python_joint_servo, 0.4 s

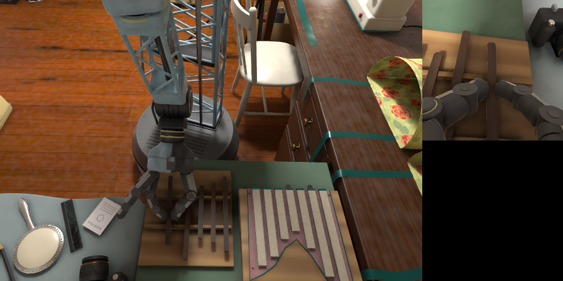R joints -21 81 4 115 9 -67 82, 640 231 47, 75 19 -64, 30 -95 8, 6, tips 0 -17 175, 30 110 168, 0 12 178, -30 110 167. Torso joints 772. Camera 852 397 706, -56 -16 -81, -30 95 2
arm.servo_j([-0.363, 1.415, 0.075, 2.009, 0.162, -1.168, 1.431])
arm.gripper.move(0.006)
arm.move_thumb(0.000, -0.017, 0.175)
arm.move_index(0.030, 0.110, 0.168)
arm.move_middle(0.000, 0.012, 0.178)
arm.move_ring(-0.030, 0.110, 0.167)
torso.move(0.772)

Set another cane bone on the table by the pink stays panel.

arm.servo_j([-0.454, 1.384, 0.144, 2.094, 0.295, -1.236, 1.415])
arm.gripper.move(0.000)
arm.move_thumb(0.000, -0.006, 0.171)
arm.move_index(0.030, 0.100, 0.175)
arm.move_middle(0.000, -0.005, 0.170)
arm.move_ring(-0.030, 0.100, 0.173)
